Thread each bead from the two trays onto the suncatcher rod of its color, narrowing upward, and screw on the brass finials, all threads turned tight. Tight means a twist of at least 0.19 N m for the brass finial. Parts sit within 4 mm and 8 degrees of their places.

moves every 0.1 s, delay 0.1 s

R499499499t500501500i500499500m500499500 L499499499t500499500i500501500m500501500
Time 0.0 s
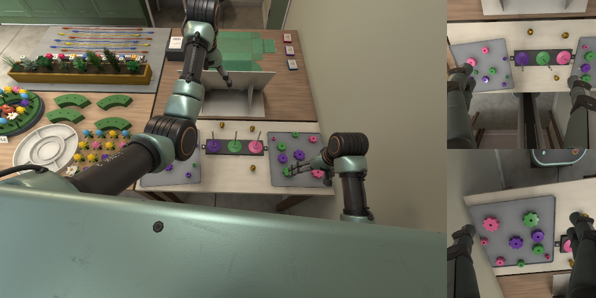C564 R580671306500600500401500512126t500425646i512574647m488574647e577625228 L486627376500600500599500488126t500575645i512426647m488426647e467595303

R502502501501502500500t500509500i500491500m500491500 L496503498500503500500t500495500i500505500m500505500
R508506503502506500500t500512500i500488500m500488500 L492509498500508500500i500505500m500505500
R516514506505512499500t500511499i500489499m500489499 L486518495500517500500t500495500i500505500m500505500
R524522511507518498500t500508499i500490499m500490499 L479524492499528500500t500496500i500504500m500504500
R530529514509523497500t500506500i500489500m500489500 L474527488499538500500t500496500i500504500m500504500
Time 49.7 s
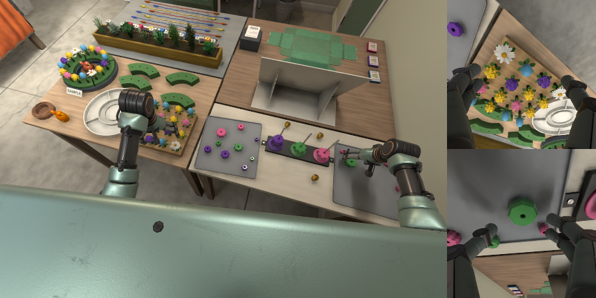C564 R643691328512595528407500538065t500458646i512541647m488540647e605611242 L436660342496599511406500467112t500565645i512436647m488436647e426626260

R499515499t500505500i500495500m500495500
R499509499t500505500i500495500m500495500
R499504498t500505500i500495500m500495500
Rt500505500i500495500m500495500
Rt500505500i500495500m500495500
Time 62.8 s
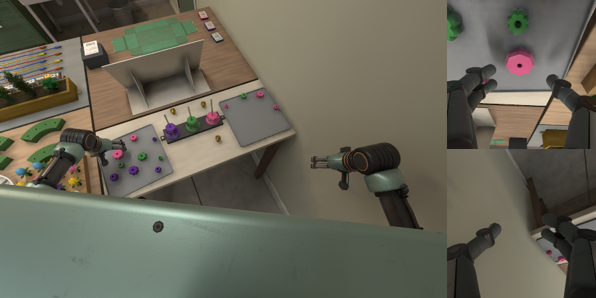C564 R591661311504595530401500512057t500462646i512536647m488536646e600613215 L375688341489595528407500462070t500544646i512457647m488457647e384607249

hold
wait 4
L502508499t500495500i500505500m500505500
L503517498
L502519498t500495500i500505500m500505500
L501515499t500492499i500506499m500506499
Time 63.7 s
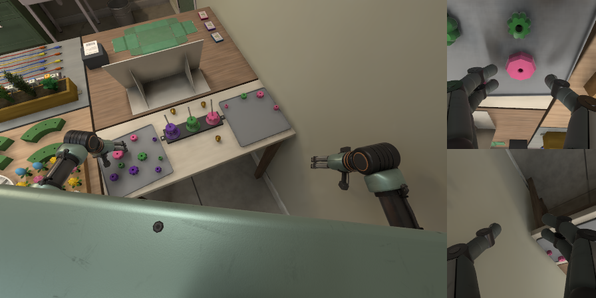C564 R591661311504595530401500512057t500462646i512536647m488536646e600613215 L376692340489595528407500462064t500541646i512460647m488460647e387609249

L501511498t500499500i500501500m500501500
L500506499
L500502499
Lt500501500
L500501499
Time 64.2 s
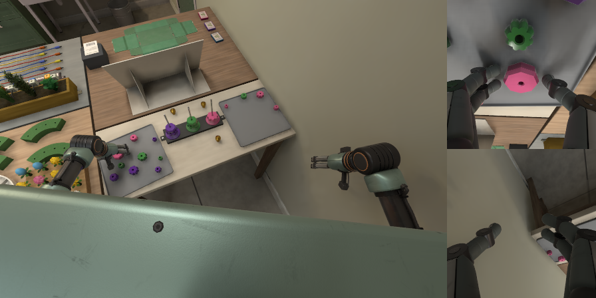C564 R591661311504595530401500512057t500462646i512536647m488536646e600613215 L376697340489595528407500462058t500538646i512464646m488463647e390611251

hold
Lt500496500i500504501m500504500
L500499499t500495500i500505501m500505500
L500498499t500495500m500505500
L499498499t500495500i500505500m500505500
Lt500495500i500506500m500505500
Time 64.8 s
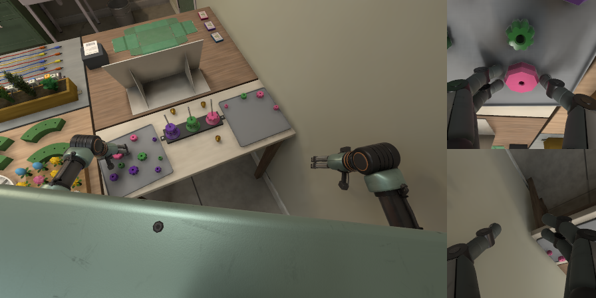C564 R591661311504595530401500512057t500462646i512536647m488536646e600613215 L376697340489595528407500462049t500534646i512468647m488467647e390611251

Lt500495500i500506500m500505500
Lt500499500i500506500m500501500
Lt500496499i500502499m500502499
Lt500492498i500504499m500505499
Lt500487497i500507498m500508498
